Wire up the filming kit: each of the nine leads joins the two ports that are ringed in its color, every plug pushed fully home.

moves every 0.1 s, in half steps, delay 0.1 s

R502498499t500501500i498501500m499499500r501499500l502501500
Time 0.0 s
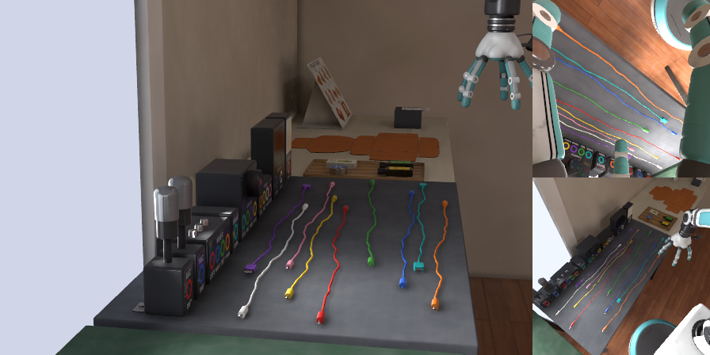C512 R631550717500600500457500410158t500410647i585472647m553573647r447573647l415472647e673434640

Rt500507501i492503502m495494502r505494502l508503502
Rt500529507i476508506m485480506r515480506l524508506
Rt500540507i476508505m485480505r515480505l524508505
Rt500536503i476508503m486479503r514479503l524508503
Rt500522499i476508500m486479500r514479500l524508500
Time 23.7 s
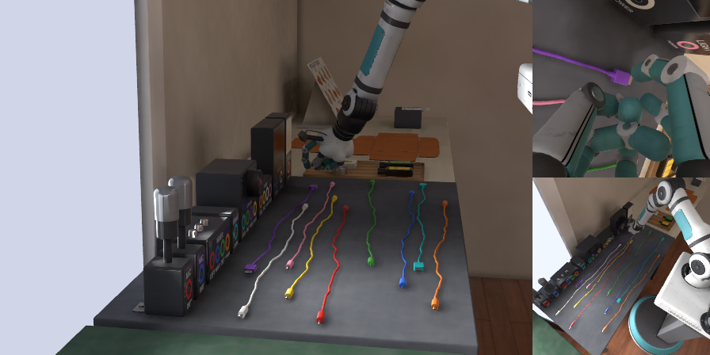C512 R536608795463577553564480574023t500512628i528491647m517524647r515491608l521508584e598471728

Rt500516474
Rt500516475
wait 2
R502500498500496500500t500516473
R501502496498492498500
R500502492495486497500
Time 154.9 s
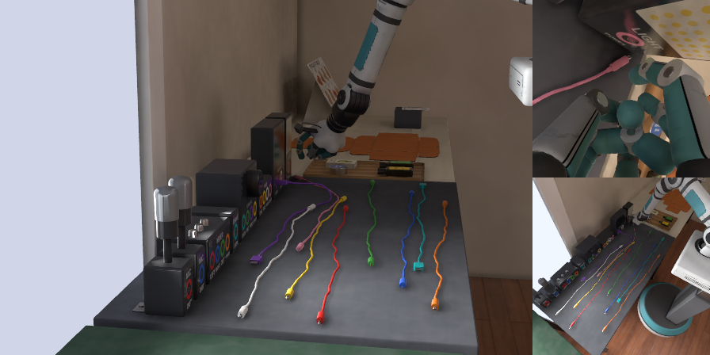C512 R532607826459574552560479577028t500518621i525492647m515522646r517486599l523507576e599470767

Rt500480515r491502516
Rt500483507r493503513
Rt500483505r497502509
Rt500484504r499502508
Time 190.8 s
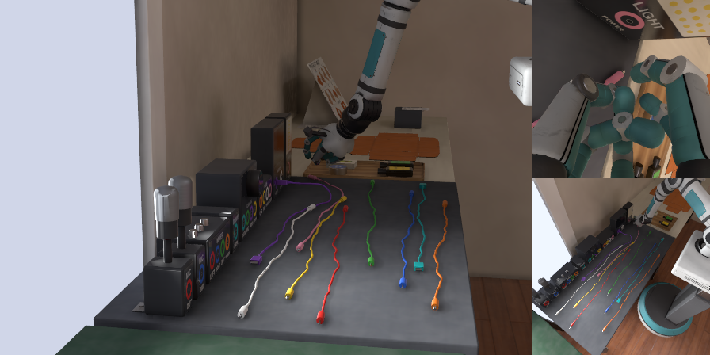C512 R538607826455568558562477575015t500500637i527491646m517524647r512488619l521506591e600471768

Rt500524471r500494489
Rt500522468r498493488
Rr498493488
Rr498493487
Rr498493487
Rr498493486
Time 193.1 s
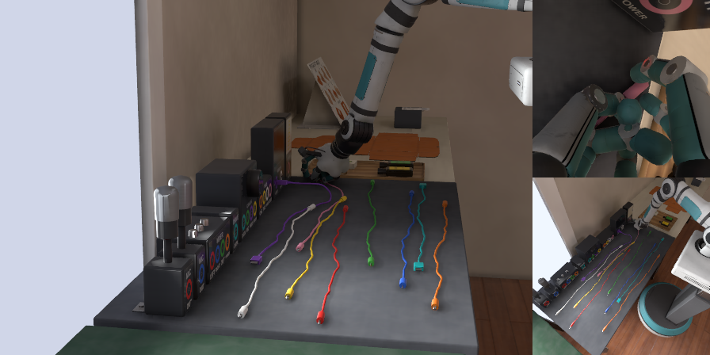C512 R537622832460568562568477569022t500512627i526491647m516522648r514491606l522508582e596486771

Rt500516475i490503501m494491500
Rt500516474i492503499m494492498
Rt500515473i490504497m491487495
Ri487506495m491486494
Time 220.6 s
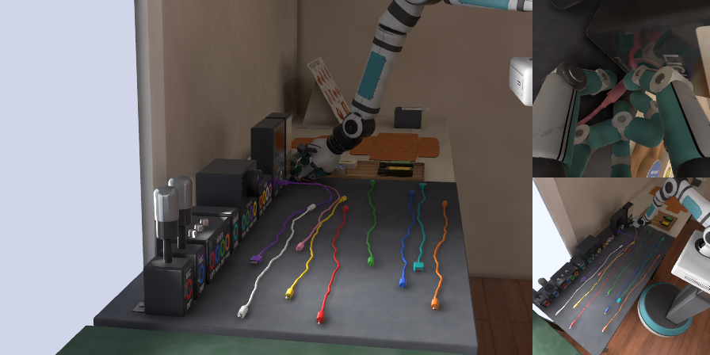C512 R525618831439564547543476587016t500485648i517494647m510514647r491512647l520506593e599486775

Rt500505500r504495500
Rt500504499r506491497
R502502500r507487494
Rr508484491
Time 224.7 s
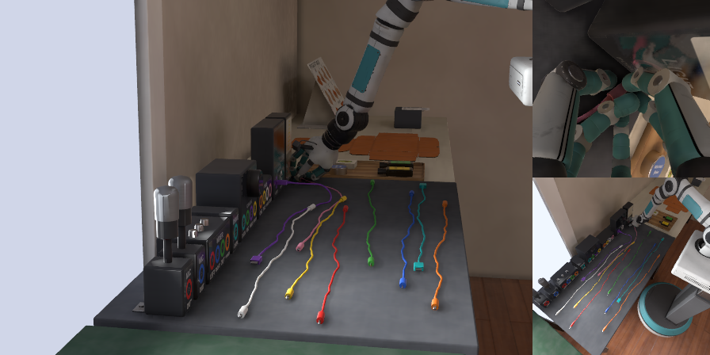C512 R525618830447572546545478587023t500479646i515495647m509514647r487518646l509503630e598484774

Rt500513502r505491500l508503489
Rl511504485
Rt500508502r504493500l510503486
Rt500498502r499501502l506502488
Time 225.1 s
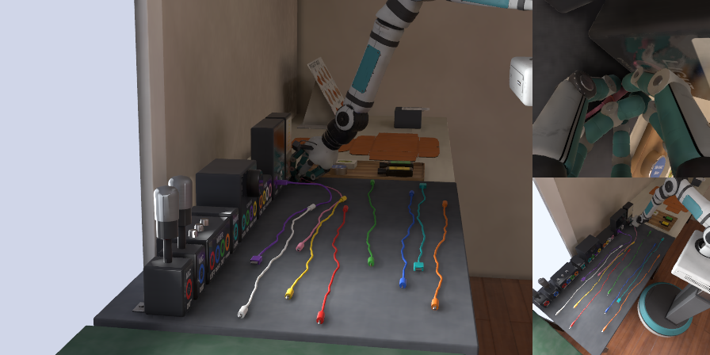C512 R525619830447572545545478587011t500491648i515495647m509514647r491513647l517506619e598484774

Rt500494503r496502502l503501491
Rt500493503r495503502l501500492
Rt500492504r495504503l500500493
Rt500491504r494506503l500500493
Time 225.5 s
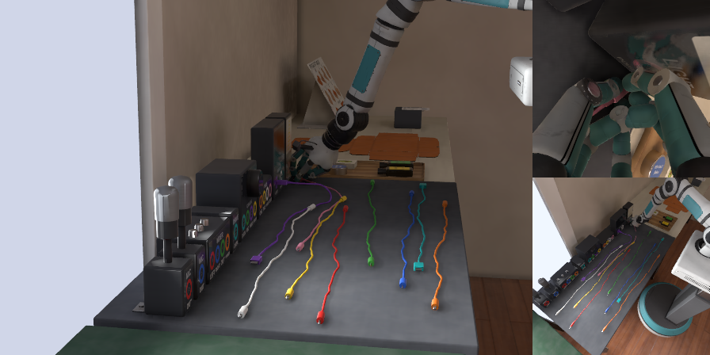C512 R525618830447572546545478587012t500490648i515495647m509514647r491513648l521507608e598484774

Rt500490504r494508504l500500493
Rt500489504r494508504l499500493
Rt500488504r494508503l499500492
Rr493508503l499500494
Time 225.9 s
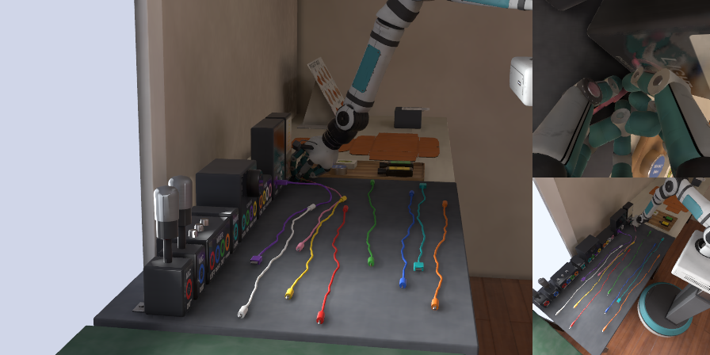C512 R525618830447572546545478586016t500488649i515495647m509514647r490517650l521507599e599484774

R504506497
R509496496
R515484495
R522474496t500494502r496502501
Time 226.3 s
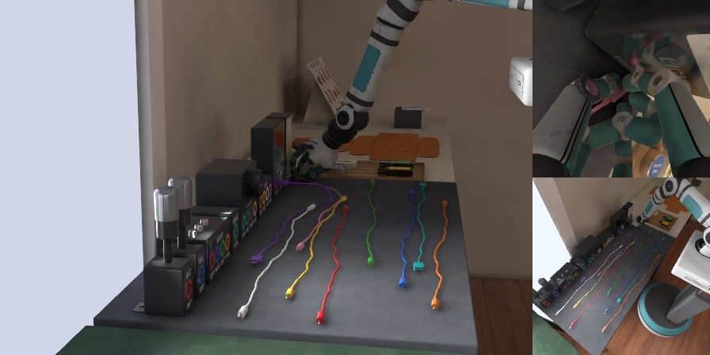C512 R526618830447572546545478586023t500484651i515495647m509514647r487523651l520507594e599483774

R520468498t500498501
R514478497
hold
hold
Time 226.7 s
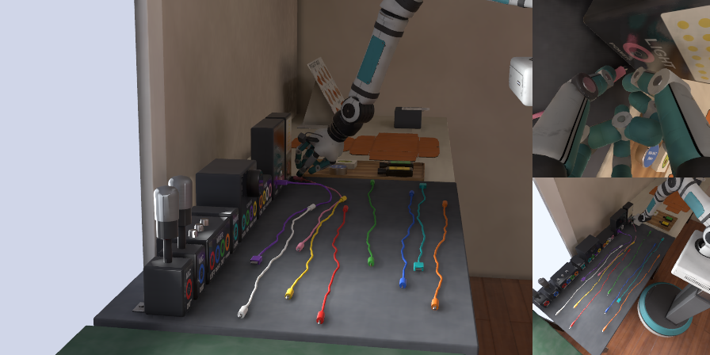C512 R529613829447572546545478587030t500477653i515495647m509514647r484525652l520507594e601477773

R502498500
Rt500501497i510497500m506508500r501496497
R502498500t500491498r513481491
Rt500493497i510497500m506508500r513481490
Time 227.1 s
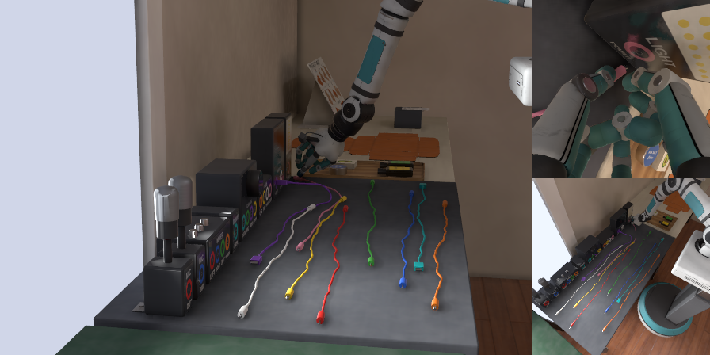C512 R529613829448572546545478587030t500478653i517494647m510515647r484523652l520507594e601477773

Rt500499495i506498500m504505500r513482489
Rr512484486
Rr509488489
hold
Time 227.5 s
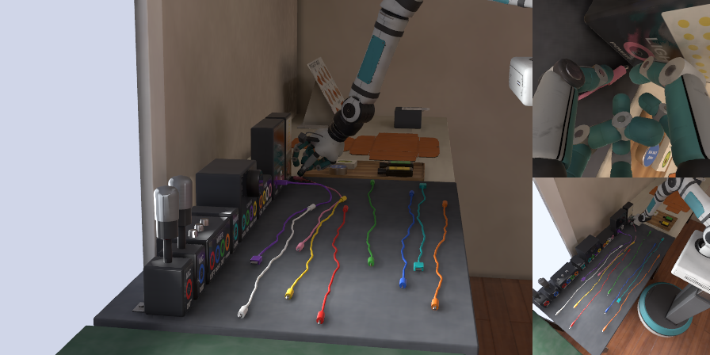C512 R529613829447572546545478587021t500475647i527491646m516523646r501499636l520507594e601477773

hold
Rr501498499
hold
hold
Rt500518498r505493488
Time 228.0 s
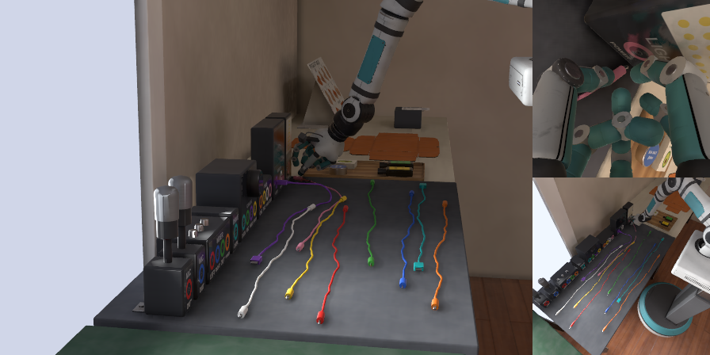C512 R529613829447572546545478587025t500475647i527491646m517523647r505493632l520507594e601477773

Rt500527488r507490485
Rt500533476r506491485
Rt500532469r504494487
Rt500526471r501494488
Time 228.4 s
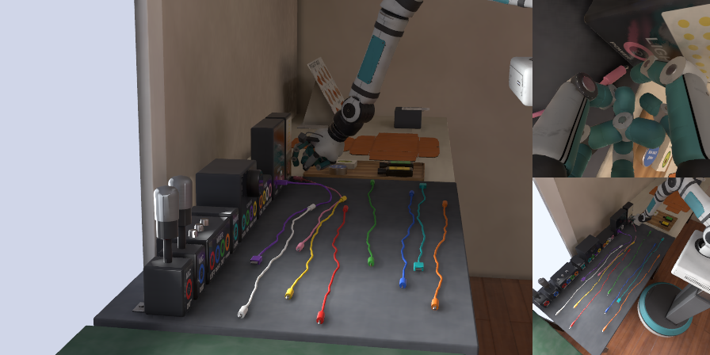C512 R529613829447572546545478587015t500500635i527491646m517523647r513488619l521507591e601477773

Rt500523474r499494489
Rt500522468r499493488
Rt500520470r499493487
Rt500519473r499493487
Rr498493487
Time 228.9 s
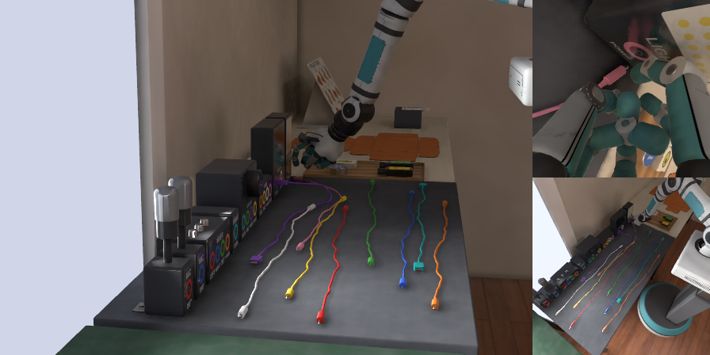C512 R529613829447572546545478587021t500510629i527491646m517523647r514491611l521508586e601477773

Rr498492486
Rt500518473r499492486
R500500500t500517472r499492485
R496512499503502504500t500517471
R489526498505502507500r498492485
R491532498505502507500t500517474r498492485
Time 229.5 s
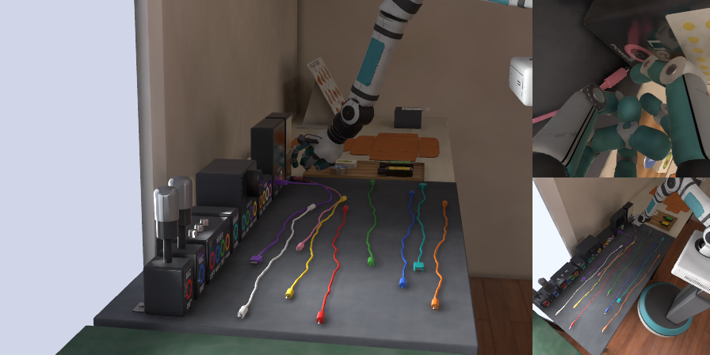C512 R528615829447570547546478586022t500511627i527491646m517523647r514491608l521508584e600479773

R496528499t500517475
R502526498
R502522500t500517474
R502512500t500516473
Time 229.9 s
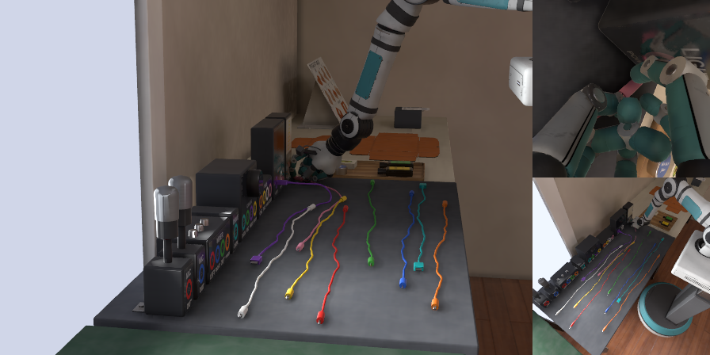C512 R527621829445568549547477585022t500512628i527491646m517523647r514491607l521509584e598486774

Rt500516472
hold
Rt500516475
hold
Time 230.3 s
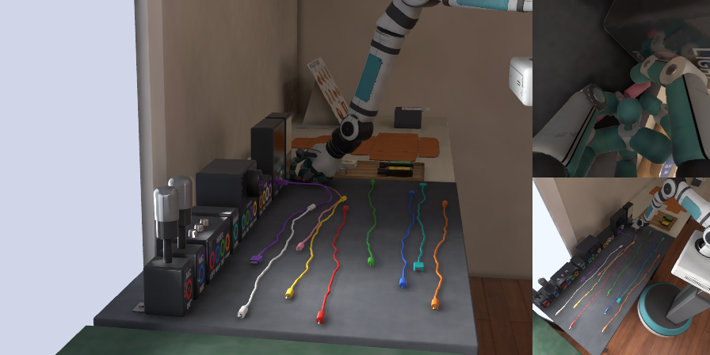C512 R527623829445568549547477585022t500512627i527491646m517523647r514491606l522509583e598488774

Ri490503501m494491500
Rm494492501
Rt500516474i490503500m494491500
Rt500516473i494502499m496494499
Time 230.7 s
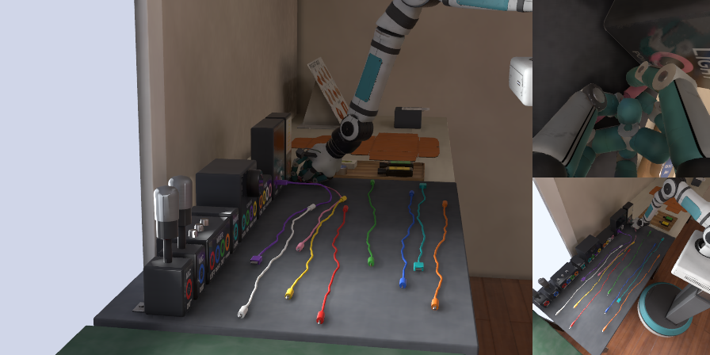C512 R527622829445568549547477585017t500512627i520493648m512517648r514491606l522509583e598488774

Ri491504497m494491497
Rt500516475i488505495m493489495
Ri486507493m492486494
Ri486508491m492485492
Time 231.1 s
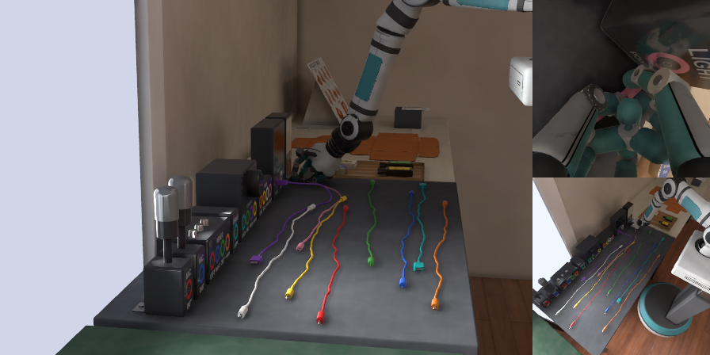C512 R527622830445568549547477585015t500512627i516493648m509515648r514491606l522509582e598487774

Ri487510491m494484491
Rt500516474i489512491m497484491
hold
hold
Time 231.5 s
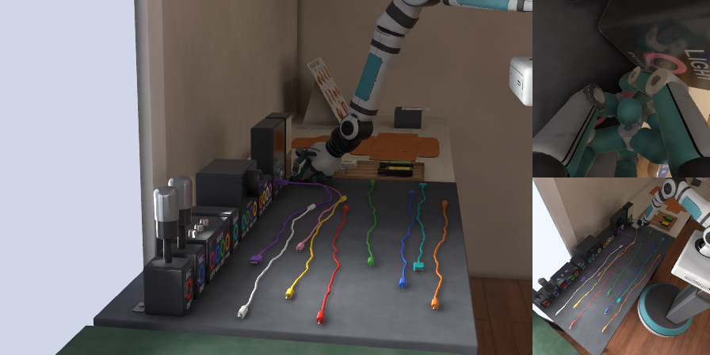C512 R527622830445568549547477585014t500512626i513493646m507514647r514490606l522509582e598487774

R506494497498496498500
R507484497498490498500
R508478500498482498500
R509480502497474496500
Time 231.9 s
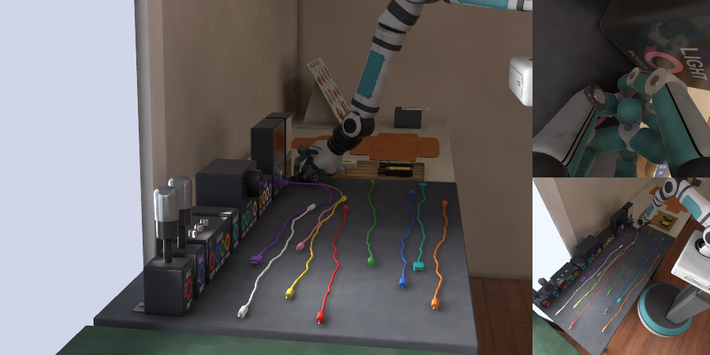C512 R528619829442569544541478589013t500513627i511493645m505514646r514491606l522509582e600484775

R509480502497468496500
R510482500497466496500
R510482500499468496500
R510482500499468496500
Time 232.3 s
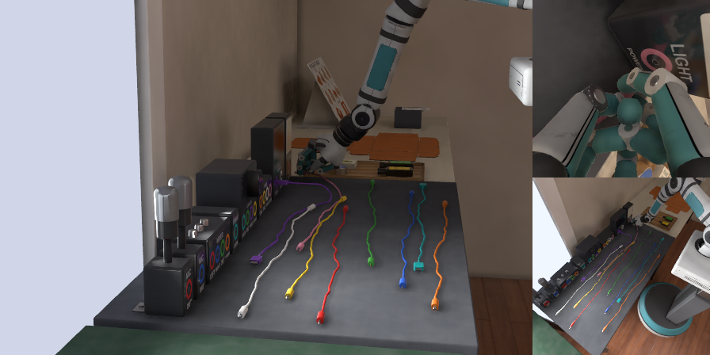C512 R529616829436571529518478596013t500512626i511493645m504514646r514490606l522509582e605480780

R510484500497468496500
R510484500498470498500
R515488493500478498500
R520492486500486498500
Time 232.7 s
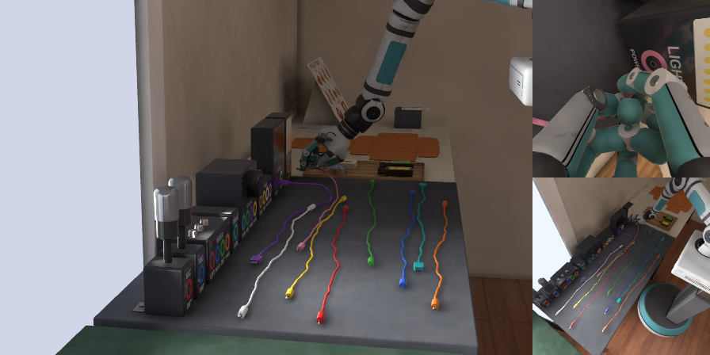C512 R532613829433573515498479598014t500513627i511493645m504513646r515490606l522509582e609479784

R513494485
hold
R502498498
hold
R500498500
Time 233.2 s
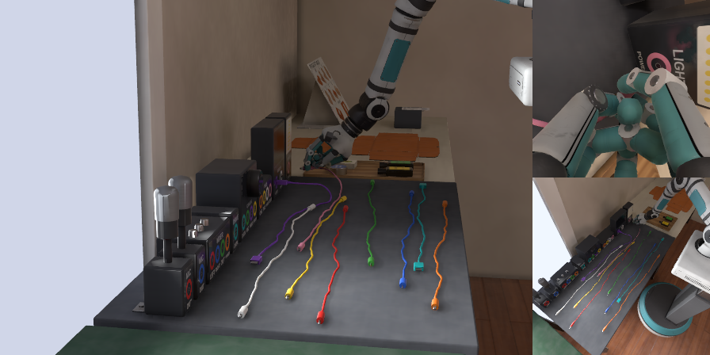C512 R533613827433573512495479598014t500513626i511493644m504513646r515490605l522509582e610477784

R490500502501500506500
R480500504502500512500
R474500505503500514500
R474500505503500514500
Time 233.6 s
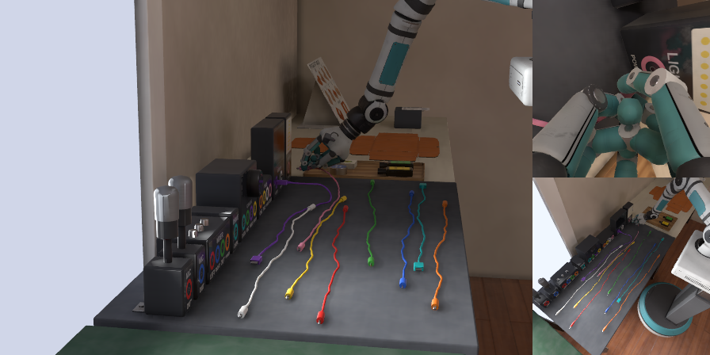C512 R529613828428568513497478597014t500513626i511493644m504513646r515490605l522508582e609481785

R480500502
R488498500
R492496501
R496498501
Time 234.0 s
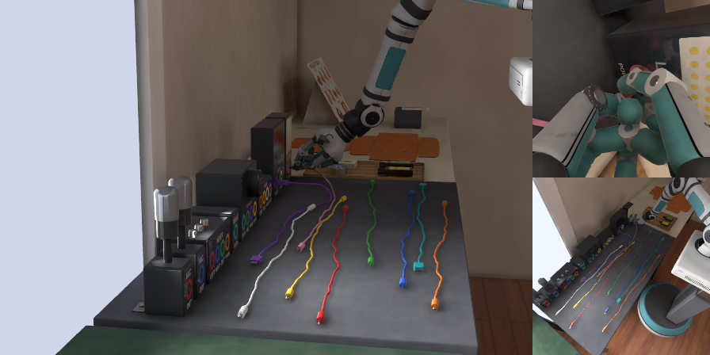C512 R526613829426566514497477597014t500513626i511493644m504513646r515490605l522508582e608483785

R498496498
hold
R498498500
R498502502
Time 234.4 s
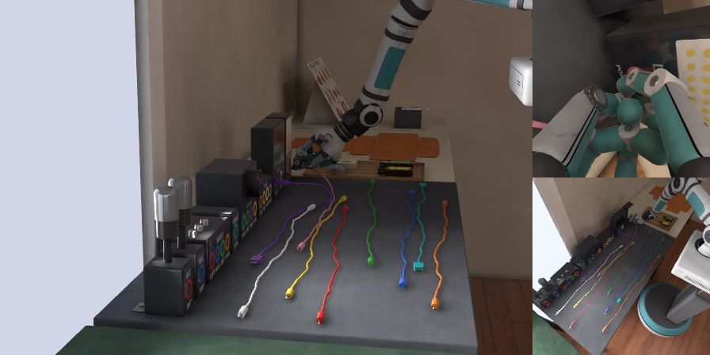C512 R525613829426566514497477597014t500513626i510492644m504513645r515490605l522508582e608483784

R498500500
R498496498
R498496498
hold
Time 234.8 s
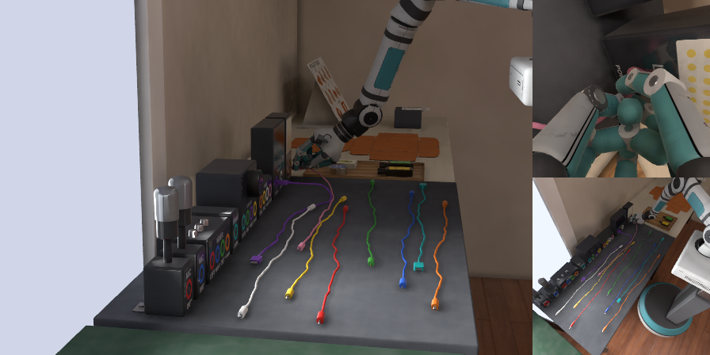C512 R525613829426566514497477597014t500513626i509492644m503513645r515490605l522508582e608484784

hold
hold
R504498497
R508498499
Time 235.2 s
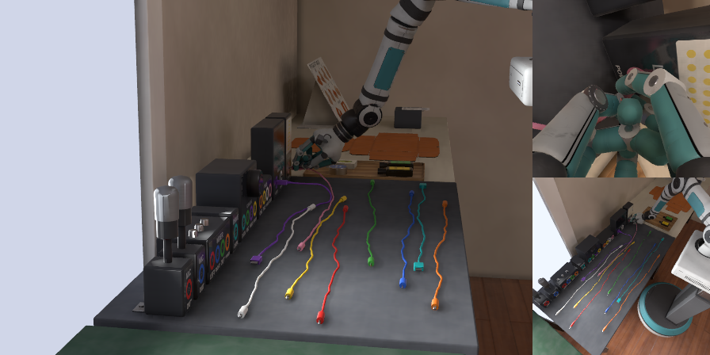C512 R525613829426566514497477597014t500513626i509492644m503513645r515490605l522508581e608484784

R510496498
R511496496
R507494497
R504492499
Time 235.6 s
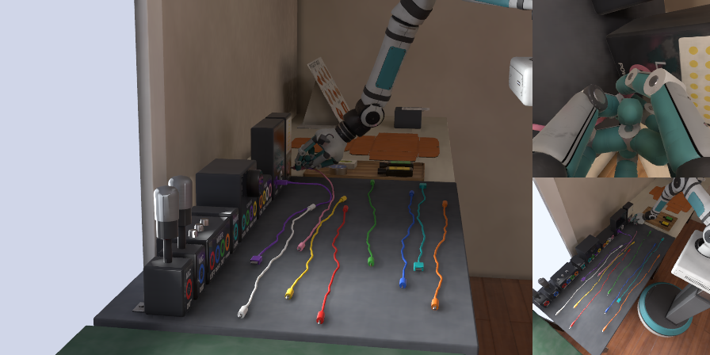C512 R526613828426566514497477597014t500513626i510492644m503513645r515490605l522508581e608483785

R498494500
R496496499
R494498499
R494496501
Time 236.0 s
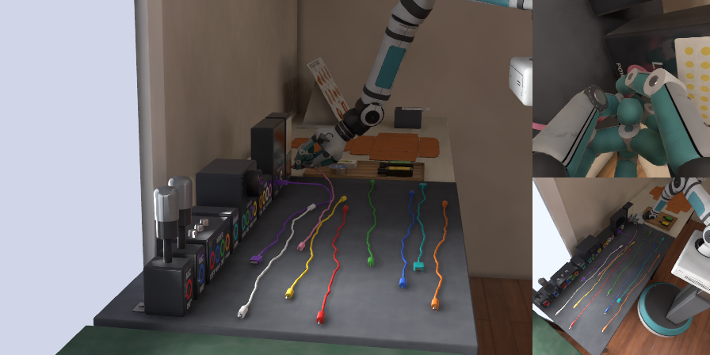C512 R525612829426566514497477597014t500513626i510492644m503513645r515490605l522508581e608482784

R496498501
R498498498
hold
hold
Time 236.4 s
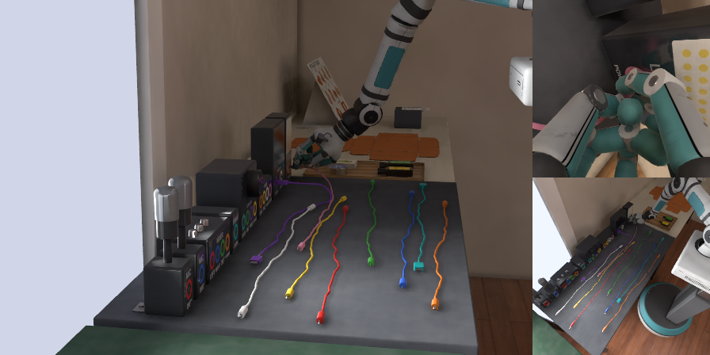C512 R525612829426566514497477597014t500513625i509492644m503513645r515490604l522508581e608483784

hold
R500500500
hold
R502500500
R502500502
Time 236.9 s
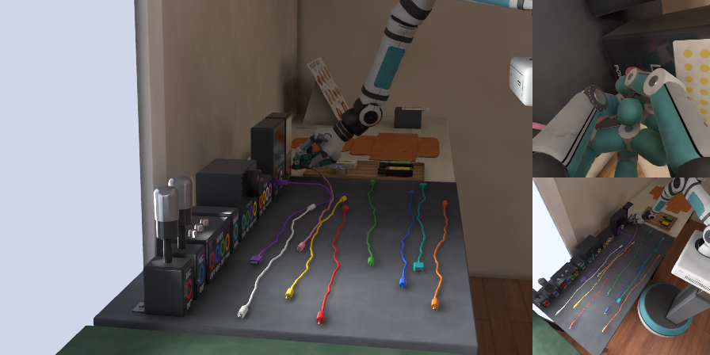C512 R525613829426566514497477597014t500514626i509492644m503513645r515490604l522508581e608483784

R500502500
hold
R500500500
hold
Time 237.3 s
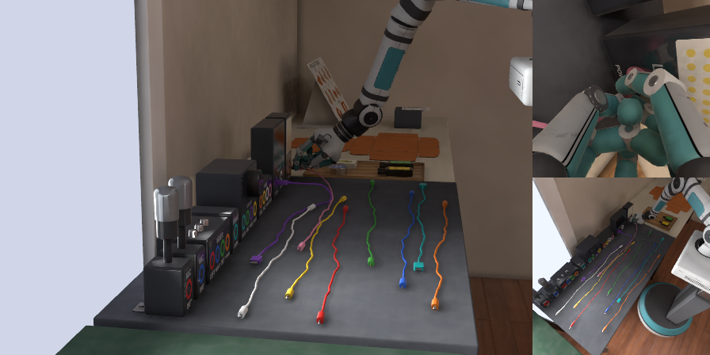C512 R525613829426566514497477597014t500513625i509492644m503513645r515490604l522508581e608484785

hold
hold
R500498500
R498498500
hold
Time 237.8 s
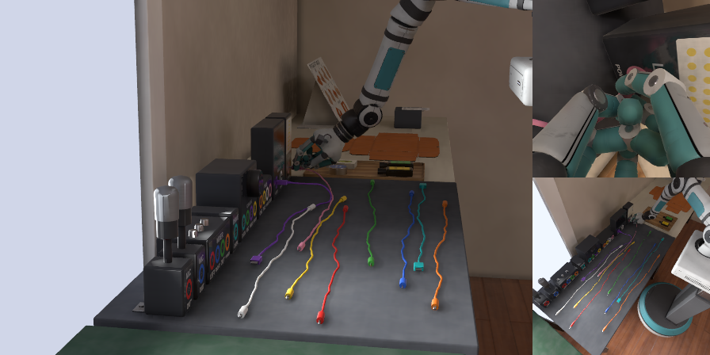C512 R525613829426566514497477597014t500514625i509492643m503513645r515490604l522508581e608484785

R496498499
hold
hold
hold
